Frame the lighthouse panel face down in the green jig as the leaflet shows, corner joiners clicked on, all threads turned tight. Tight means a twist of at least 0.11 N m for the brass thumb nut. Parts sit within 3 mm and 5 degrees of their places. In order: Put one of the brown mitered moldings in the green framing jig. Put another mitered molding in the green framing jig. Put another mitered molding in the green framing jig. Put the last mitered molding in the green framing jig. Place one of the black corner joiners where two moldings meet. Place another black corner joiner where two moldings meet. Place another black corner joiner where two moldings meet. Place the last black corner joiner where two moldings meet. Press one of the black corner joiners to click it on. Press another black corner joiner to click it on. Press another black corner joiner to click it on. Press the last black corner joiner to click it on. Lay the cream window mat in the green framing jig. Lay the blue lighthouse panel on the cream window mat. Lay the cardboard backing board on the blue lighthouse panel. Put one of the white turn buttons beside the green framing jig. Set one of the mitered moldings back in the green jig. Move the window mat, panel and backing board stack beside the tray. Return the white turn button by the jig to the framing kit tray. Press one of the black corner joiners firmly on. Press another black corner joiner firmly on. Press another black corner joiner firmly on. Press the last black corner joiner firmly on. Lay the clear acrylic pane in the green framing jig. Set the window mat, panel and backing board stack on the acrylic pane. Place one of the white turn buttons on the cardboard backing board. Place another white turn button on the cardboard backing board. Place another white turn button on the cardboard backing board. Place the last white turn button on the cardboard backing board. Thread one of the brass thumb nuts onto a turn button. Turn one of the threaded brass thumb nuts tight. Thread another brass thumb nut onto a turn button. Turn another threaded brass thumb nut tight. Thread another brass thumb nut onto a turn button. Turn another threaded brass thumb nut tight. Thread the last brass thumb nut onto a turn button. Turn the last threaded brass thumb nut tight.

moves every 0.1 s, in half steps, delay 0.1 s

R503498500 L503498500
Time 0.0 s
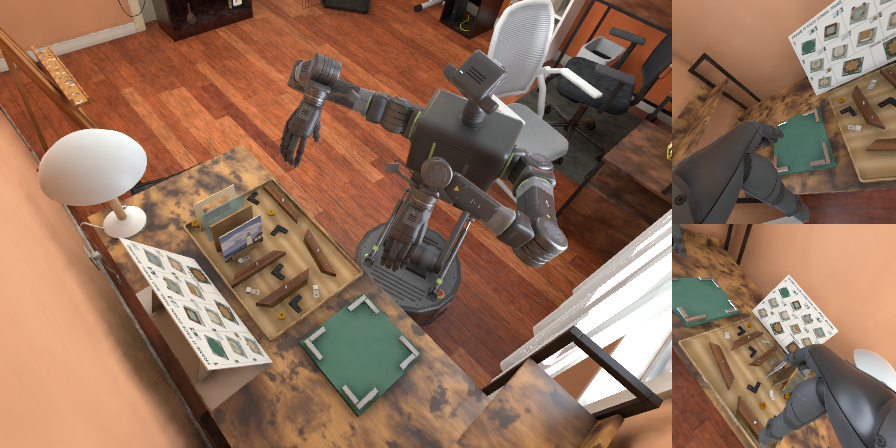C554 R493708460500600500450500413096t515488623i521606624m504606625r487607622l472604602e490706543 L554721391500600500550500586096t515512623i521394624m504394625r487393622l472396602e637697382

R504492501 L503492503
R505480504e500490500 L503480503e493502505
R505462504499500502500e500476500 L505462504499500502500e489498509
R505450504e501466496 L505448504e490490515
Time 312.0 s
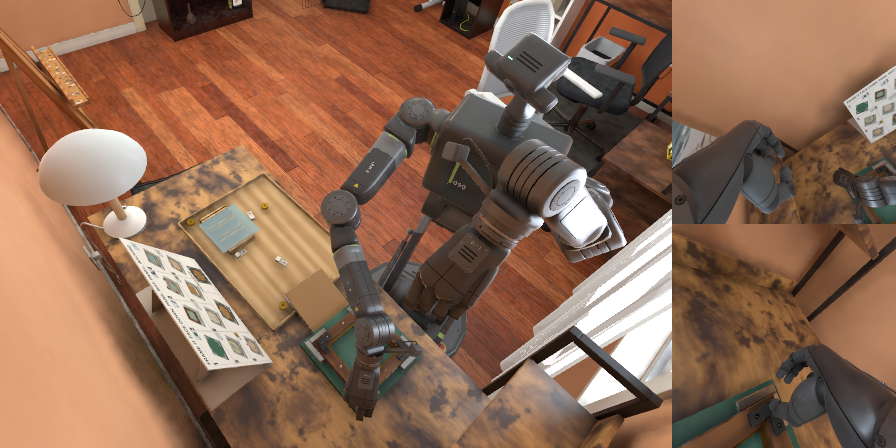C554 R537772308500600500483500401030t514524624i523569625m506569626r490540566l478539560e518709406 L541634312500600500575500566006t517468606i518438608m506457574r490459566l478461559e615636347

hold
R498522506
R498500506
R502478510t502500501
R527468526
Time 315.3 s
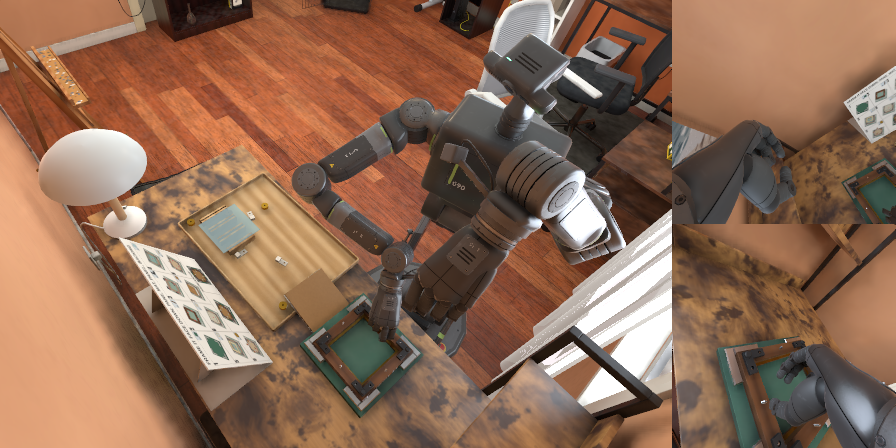C554 R551768357500600499483499401029t516524625i523569625m506569626r490541566l478539560e498711435 L541634312500600500575500566006t517468606i518438608m506457574r490459566l478461559e616636347

R446506562
R470520537
R490530515e498502517
R499526502
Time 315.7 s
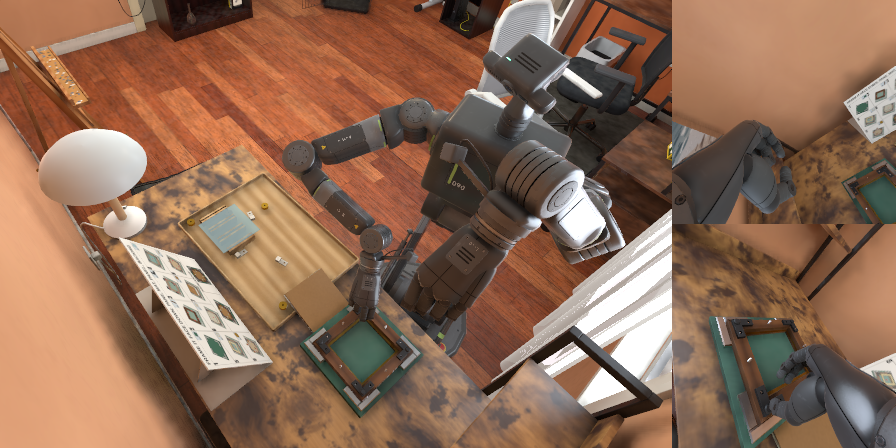C554 R540771370500600500483500401029t515525625i523569625m506569626r490541566l478539560e492709452 L540634312500600500575500566006t517468606i518438608m506457574r490459566l478461559e616636347

R501522498
R502522501
R502526504
R500526503t501502500
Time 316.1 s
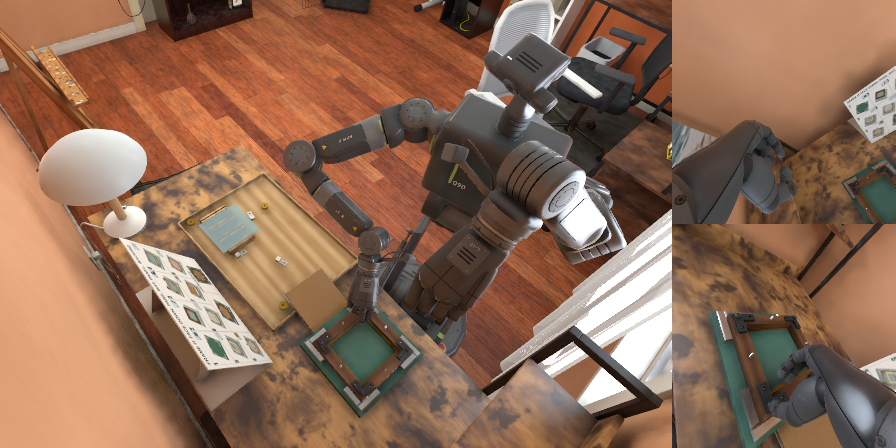C554 R540772369500600500483500401030t514523624i523569625m506569626r490541566l478539560e492709451 L541634312500600500575500566006t517468606i518438608m506457574r490459566l478461559e615636347

R500526503
Rt502501500
hold
R500520503t503501500
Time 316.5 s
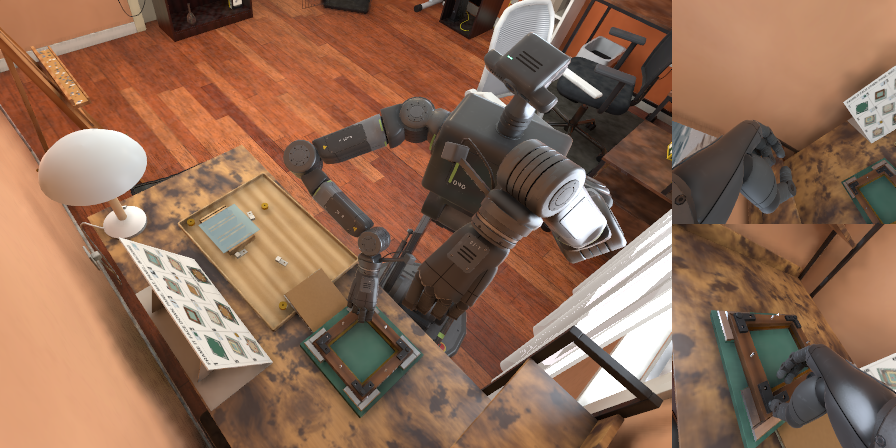C554 R541773369500600501483501401030t514524624i523569625m506569626r490541566l478539560e492709451 L541634312500600500575500566006t517468606i518438608m506457574r490459566l478461559e615636347

R500490503
R495456506497502500500t502501501i500499501m500497500
R479432521490506502500t500499500i500501500m500499499
R458434545486510504500t500504499i500498499m500497499r500500499l501500499
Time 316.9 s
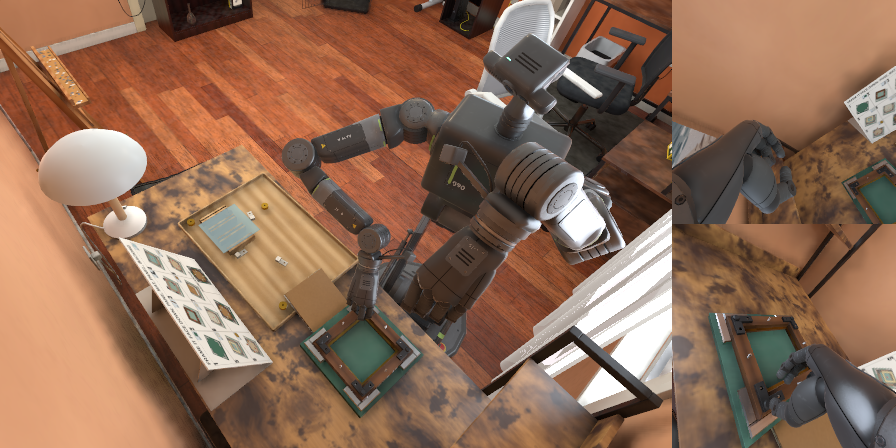C554 R538766371500600499482499402028t516525624i523569626m506567625r490541566l478539560e490706454 L540635311500600500575500566006t517468606i518438608m506457574r490459566l478461559e615636347

R438460568482514505500t499502500i500498500m500499500r500499500l501500500e481462610
R426482579480516504500t500501500i500499500
R422498580479516506500t500504500i500497500m500498500r500500498l500500499
R420500579479516506500t501509498i500495499m500495498r500500497l500500497
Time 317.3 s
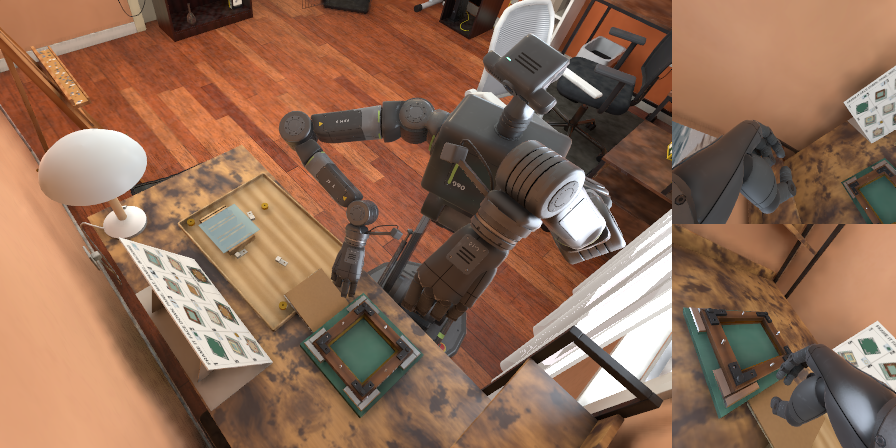C554 R526761383496599488473487405025t515527624i523567625m506566625r490540566l479539560e488701471 L541634312500600500575500566006t517468606i518438608m506457574r490459566l478461559e616636347

R422500580479518506500t500500501i501500500m500501500r500500501l500500501
R423498579481518507500i500502501r500500502l500500502
R423500579481518510500m500503501
R422500580481518510500
